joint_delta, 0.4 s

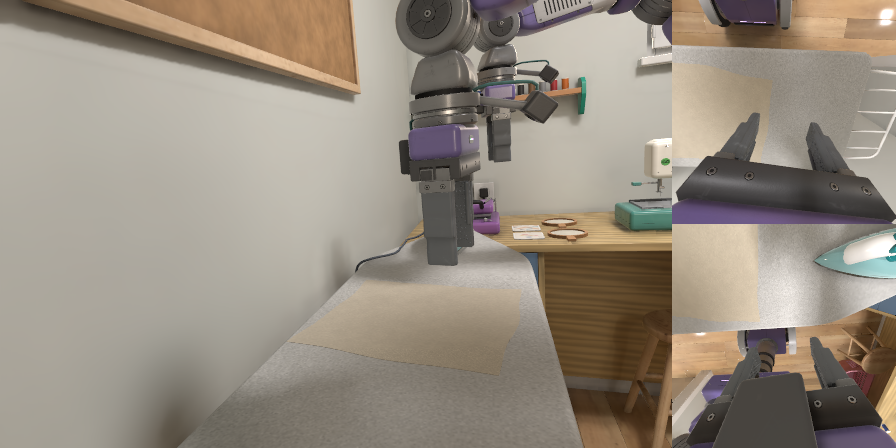R joints -9 16 3 92 -21 77 11, 439 -174 1118, 0 0 -100, 12 -99 0, 72. L joints -1 26 -1 86 -21 69 -1, 491 235 1045, 0 0 -100, 15 99 0, 66. Torso joints 207. Camera 444 688 1154, 36 -92 -17, -93 -35 -10

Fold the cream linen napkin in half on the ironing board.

R512624536418473473303490 L517607556393468516257496
